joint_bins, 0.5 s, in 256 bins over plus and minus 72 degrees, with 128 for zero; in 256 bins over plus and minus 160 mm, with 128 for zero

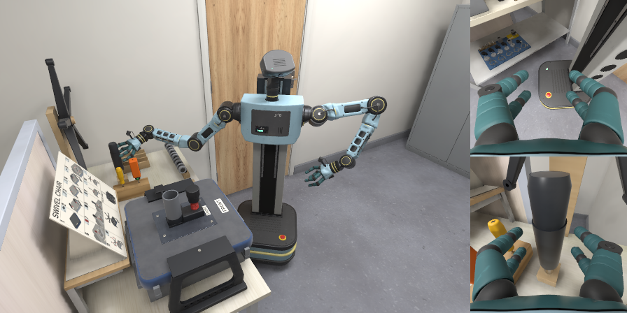R joints -1 38 95 64 62 -67 21, 215 -845 849, 79 -53 -31, -56 -83 0, 76, tips 18 -46 131, 19 46 131, -19 46 131, -19 -46 131. L joints 34 110 -100 134 145 -38 -44, 146 229 748, -5 -80 -60, -100 7 0, 59, tips 19 38 131, 19 -37 131, -19 -37 131, -19 37 131. Torso joints 598. Base. Camera 1390 50 1635, -84 -16 -52, -17 98 -2

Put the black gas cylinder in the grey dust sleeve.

130 130 126 123 128 131 126 173 128 128 128 128 128 128 128 128 128 128 128 128 128 128 128 128 128 128 128 137 128 128 128 128 128 128 128 128 128 128 128 128 128 128 128 128
